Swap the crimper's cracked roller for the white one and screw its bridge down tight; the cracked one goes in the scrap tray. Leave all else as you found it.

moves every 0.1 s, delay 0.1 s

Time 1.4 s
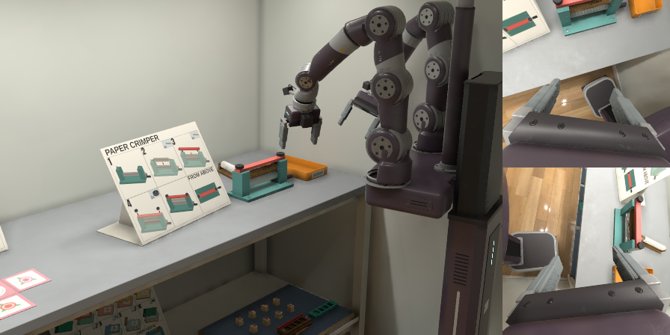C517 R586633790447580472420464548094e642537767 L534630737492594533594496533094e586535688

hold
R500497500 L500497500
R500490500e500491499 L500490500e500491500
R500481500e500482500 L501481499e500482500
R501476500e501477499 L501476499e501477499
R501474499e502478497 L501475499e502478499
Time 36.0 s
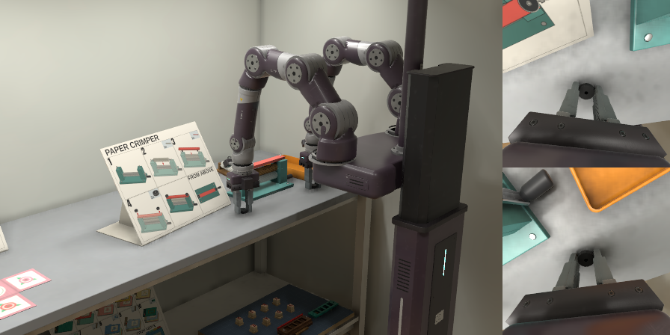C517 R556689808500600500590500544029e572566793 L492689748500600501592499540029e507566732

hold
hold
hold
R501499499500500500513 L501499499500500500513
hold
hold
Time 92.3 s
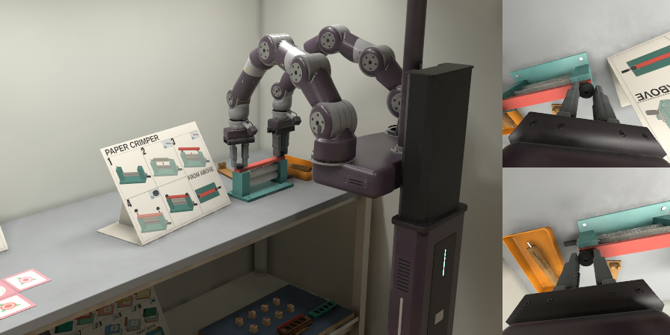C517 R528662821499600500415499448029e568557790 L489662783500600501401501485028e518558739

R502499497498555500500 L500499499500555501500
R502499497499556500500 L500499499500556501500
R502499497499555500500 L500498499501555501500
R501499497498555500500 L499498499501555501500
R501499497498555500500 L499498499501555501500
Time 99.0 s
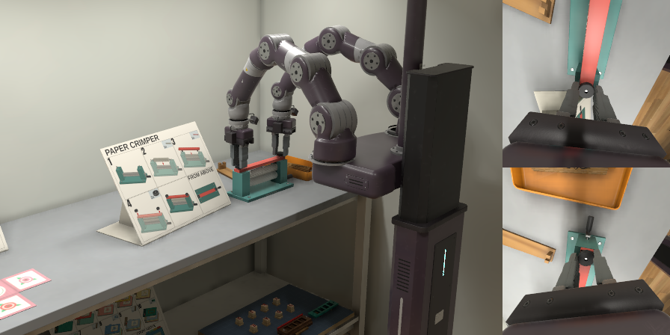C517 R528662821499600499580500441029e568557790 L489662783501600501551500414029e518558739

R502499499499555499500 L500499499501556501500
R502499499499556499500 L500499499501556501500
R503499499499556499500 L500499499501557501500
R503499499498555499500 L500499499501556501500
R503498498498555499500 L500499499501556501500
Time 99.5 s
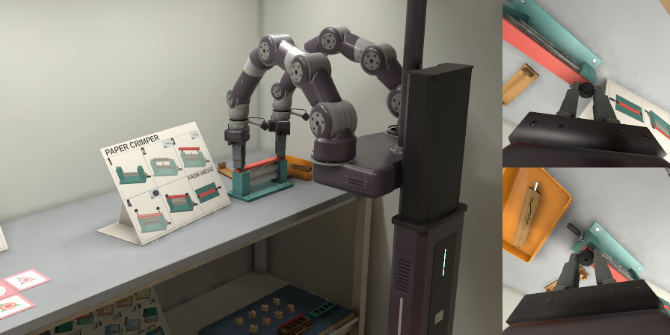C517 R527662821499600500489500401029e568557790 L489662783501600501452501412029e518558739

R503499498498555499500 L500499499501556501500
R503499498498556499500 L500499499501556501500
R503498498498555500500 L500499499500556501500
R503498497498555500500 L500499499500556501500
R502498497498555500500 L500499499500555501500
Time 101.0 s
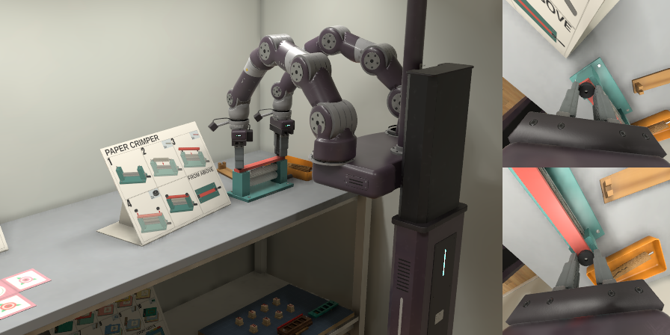C517 R528662821499600500462500592029e568557790 L489662783500600500501500600029e518559739

R501498498499500500510 L500498499501500500510
hold
R500499498500499500500 L500499499501499500500
R500500499500483500500 L501500499500483500500
R501499500500461500500 L501500499500461500500
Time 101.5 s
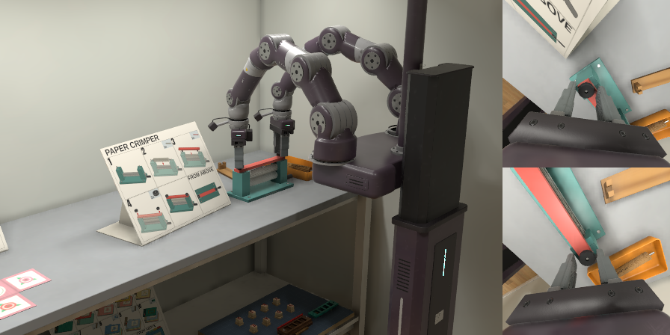C517 R528662821499600499459500591039e568557790 L489661783500600501497499600039e518558739

R501499500501448501500 L501500499500448500500
R501499499501444501500 L501499499500445500500
R501499499501445500500 L501499499500445500500
R500499499501445500500 L501499499500444499500
R500499499500444500500 L501499500500444499500
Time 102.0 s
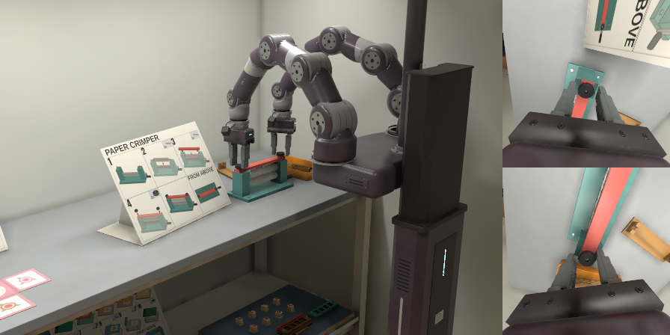C517 R528662821499600500400499507039e568557790 L489662783500600502411499545039e518558739

R501499499500445500500 L500499500499445499500
R501499500501445501500 L500499499499445499500
R501499500501445501500 L501499499500445500500
R501499499501445500500e497499502 L501499499500445500500e500501500
R501499499501444500500 L501499499500444500500
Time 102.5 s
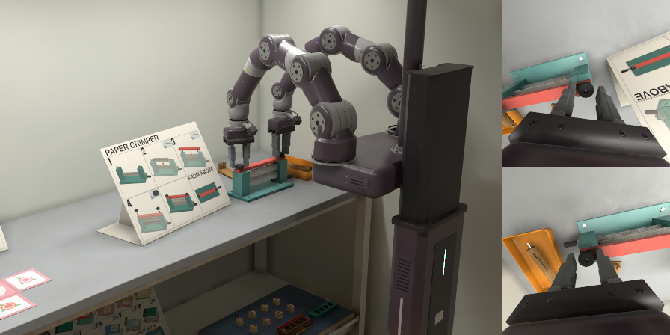C517 R528662821499600499443499418039e568557790 L489662783500600501416501446039e518559739

R500499499501444500500 L500499499500444500500
R501500499501445500500 L501500499500445499500
R501499499501445501500 L501499500500446499500
R501499500501445501500 L501499500500445500500
R501499500501445500500 L501499499500445500500
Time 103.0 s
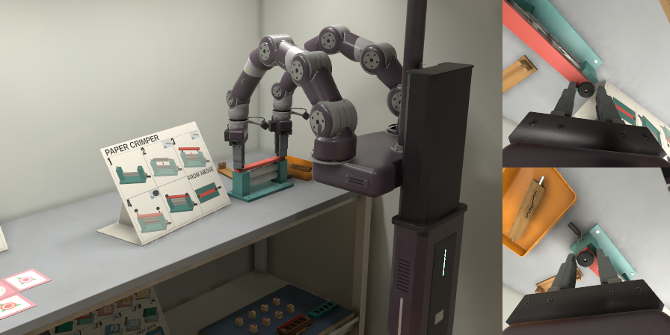C517 R528662821499600499542500409039e568557790 L489662783500600501503501400039e518559739

R500499499501444500500 L501499499500444500500
R500499499501444500500 L500499499500444500500
R501499499501445500500 L500499499500445500500
R501499499500445501500 L501499499500445500500
R501499499500445501500 L501499499500445499500
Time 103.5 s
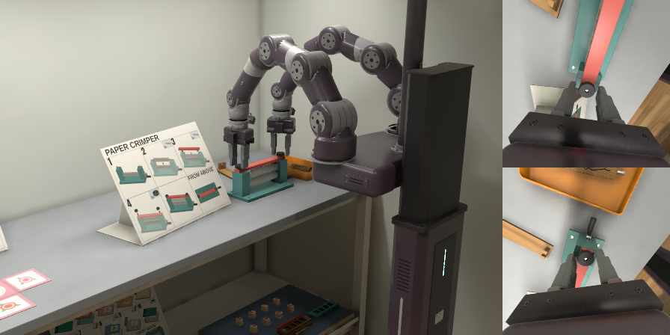C517 R528662821500600499598500481039e568557790 L488662783500600501583501444039e518559739

R501499500501445501500 L501499500500445500500
R501499499501445501500 L501499500500445500500
R501499499501462500500 L501499499500462500500
R501499499501484500500 L500499499500484500500
L500499499500497500500
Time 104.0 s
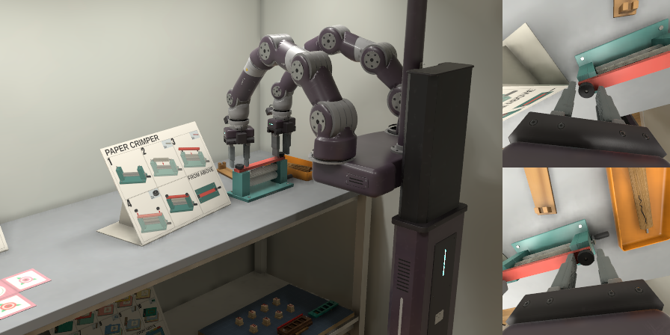C517 R528662821500600499578501563039e568557790 L489662783500600501596500527039e518559739

R500499500500500500461 L501499499500500500461
hold
R501499499
hold
hold
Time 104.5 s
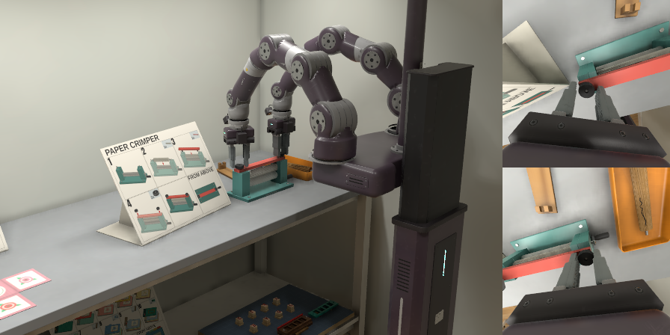C517 R528662821500600499578501563028e568557790 L489662783500600501596499527028e518559739

hold
R501499499500501500500
R501499499500516500500 L500499499500516500500
R501499499499538500500 L500499499500538501500
R501499499499550500500 L500499499501550501500
R501499499499553500500 L500499499501553501500
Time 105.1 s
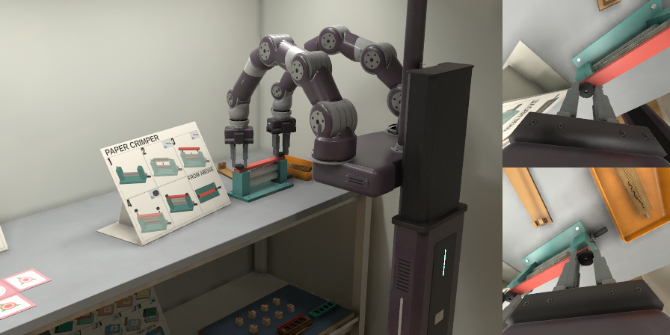C517 R528662821500600499595501530028e568557790 L489662783500600501600500491028e518559739

R501499499499553500500 L500499499500554501500
R501499499499553500500 L500499499500554501500
R502499499499553500500 L500499499500554501500
R502499499499553500500 L500499499501553501500
R502499499498553500500 L500499499501553501500
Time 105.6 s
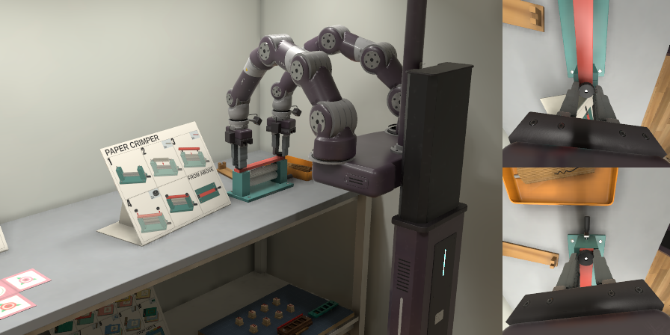C517 R528662821499600500570501429028e568557790 L489662783501600501537500407028e518559739

R502499499498553500500 L500499499501554501500
R503499499499553499500 L500499499501554501500
R503499499499553499500 L500499499501554501500
R503498498498554499500 L500499499501554501500
R503498498498554499500 L500499499502553501500
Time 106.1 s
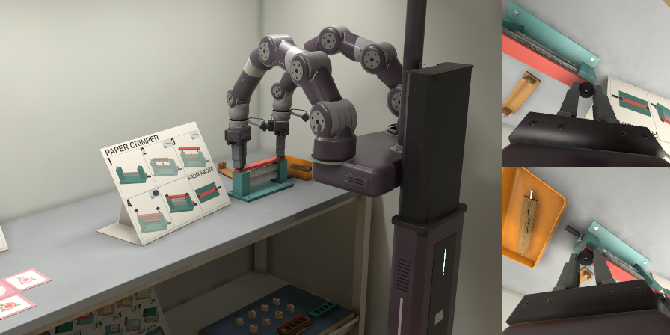C517 R527662821499600501488501401028e568557790 L489662783501600500450500413028e518559739

R503498498497554499500 L500499499502554501500
R503498498497553500500 L500499499501554500500
R503498498498553500500 L500499499500554500500
R502498497498554500500 L500499499501554500500
R502498497498554500500 L500499499501554500500
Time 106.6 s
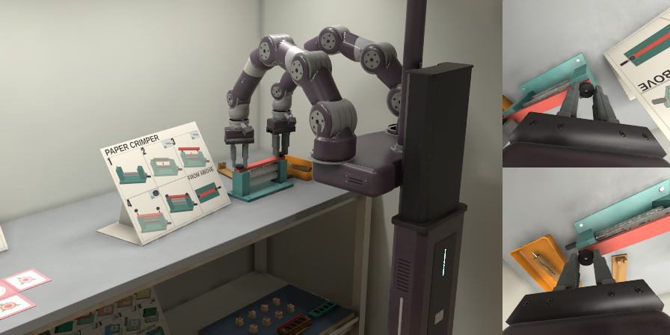C517 R528662821499600501410500457028e568557790 L489662783500600501400500496028e518559739

R502498497498553500500 L500499499501554501500
R502498497498553500500 L500499499501553501500
R502498497498554500500 L500499499501553501500
R501498497498547500500 L500499499501547501500
R501498497499538500500 L500499499501538501500
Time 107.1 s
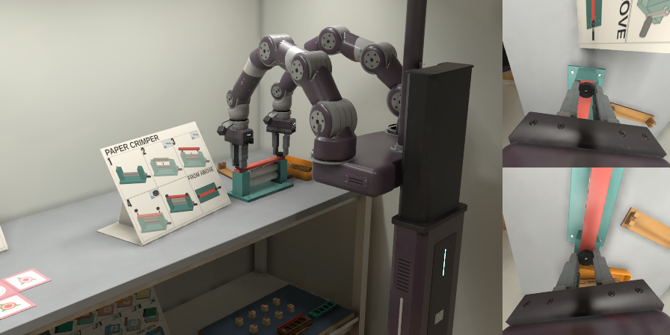C517 R528662821500600500414500551028e568557790 L489662783501600501441500581028e518559739

R501498497499533500500 L500498499501533501500
R501498498499532500500 L500498499500532501500
R501498498499532500500 L500498499500531501500
R501498498500532500500 L501498499500532500500
R501498498500532500500 L501498499501533500500
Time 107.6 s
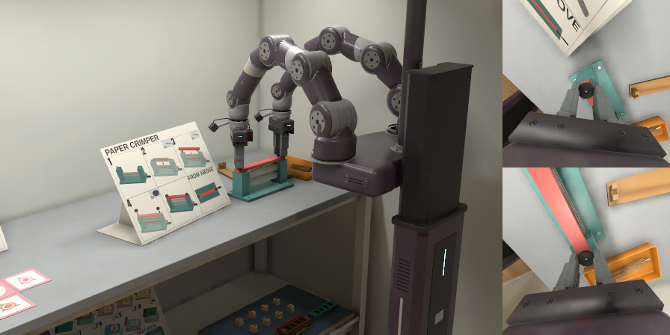C517 R528662821499600499457500590029e568557790 L489662783500600501495499600028e518559739

R502499498499532500500 L501499499501532500500
R502499498499523500500 L501499499500523500500
R502499498500510500500
hold
hold
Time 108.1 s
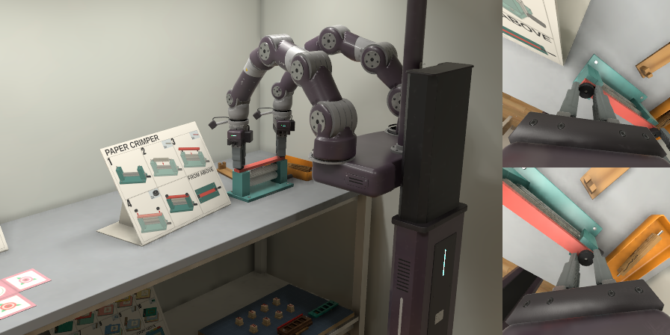C517 R528662821499600500492500600028e568557790 L489662783500600501532499595028e518559739

L501499499501515500500
L501499499501528501500
L501499499500522501500
hold
hold
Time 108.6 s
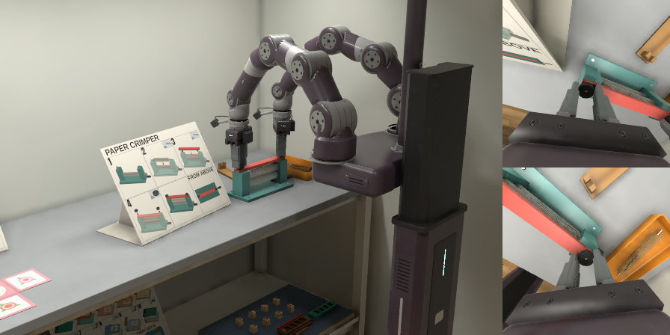C517 R528662821499600500493500600028e568557790 L489662783500600501555499583029e518559739

R501499498500501499514 L500499499500502500513
hold
R500498499500500500500
L501499499
L501498499
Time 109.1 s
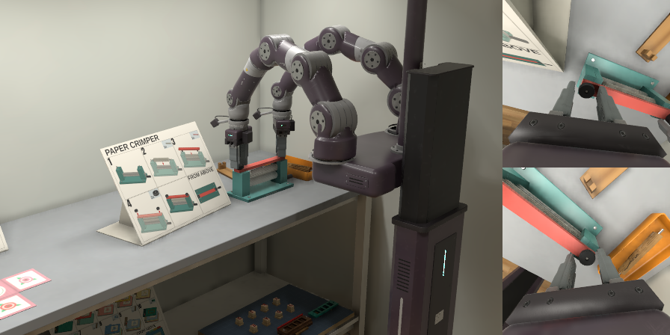C517 R528662821500600500494500600042e568557790 L489662783500600501557499582041e518559739

R501495499 L501495499
R501490499 L501490499
R501484500501500502500 L500484499502499501500
R501480500502500504518 L500478499504499502518
R500478501505501507500 L499474498507499505500
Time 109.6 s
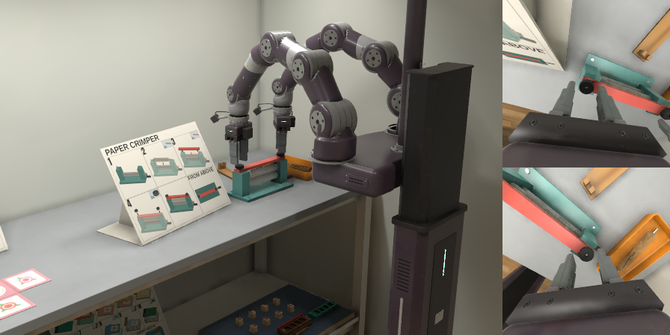C517 R528656821497600501494499600054e571553788 L488655783498600504556498583044e520554736

R501479502508502510500 L498472497510498508500
R502480502509501512500 L497472495512498509500
R502480503510501513500 L496473493513498510500
R503480504510502513500 L495477492513498510500
R504480503510502513500 L496481493513498509500
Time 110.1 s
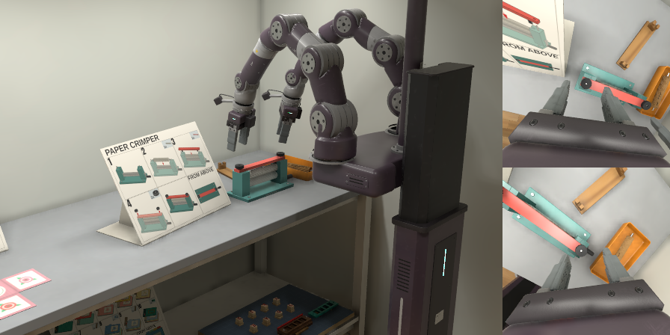C517 R528646823478596517498482598060e579543783 L486642781483596524554489583059e526543726

R506481504510502513500 L496486494513498509500
R507482504510502513500 L496489494513499510500
R508485503508501512500 L497491495512499509500
R509488504507501509500e508495497 L497492495510499508500e515512478
R509491504507501508500 L497494495508500507500
